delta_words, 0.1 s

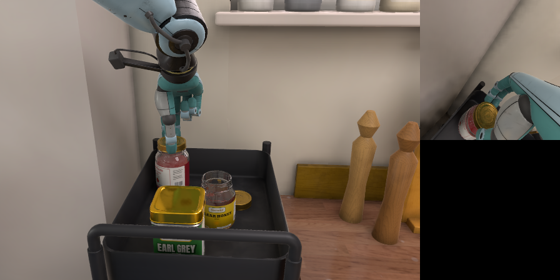R -79 258 635, 0 100 -1, -10 1 100, 52, tips 18 20 148, 29 90 149, 7 90 149, -12 51 67, -26 50 61. Camera 1069, 0 38 92, 100 0 0

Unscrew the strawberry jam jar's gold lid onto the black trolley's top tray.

R left 1 down 14 near 1 cw 4 close 15t503537491i498482497m500482495r500500500l501500500
